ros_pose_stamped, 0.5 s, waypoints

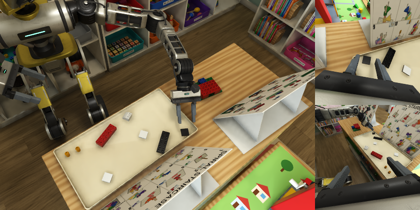R 363 -43 238, 31 76 -57, 95 -25 19, 110. L 606 421 73, 69 -22 -69, -32 -95 -1, 46. Camera 973 78 902, -48 27 -83, 44 90 4
right_pose: {position: {x: 0.3626, y: -0.0431, z: 0.2382}, orientation: {x: -0.675, y: -0.576, z: -0.410, w: 0.211}}
right_gripper: {position: 0.1100}
left_pose: {position: {x: 0.6058, y: 0.4208, z: 0.0729}, orientation: {x: 0.907, y: -0.148, z: 0.389, w: 0.060}}
left_gripper: {position: 0.0455}

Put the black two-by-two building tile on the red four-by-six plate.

right_pose: {position: {x: 0.3624, y: -0.0429, z: 0.2382}, orientation: {x: -0.675, y: -0.576, z: -0.410, w: 0.211}}
left_pose: {position: {x: 0.6175, y: 0.4138, z: 0.0240}, orientation: {x: 0.906, y: -0.156, z: 0.389, w: 0.061}}
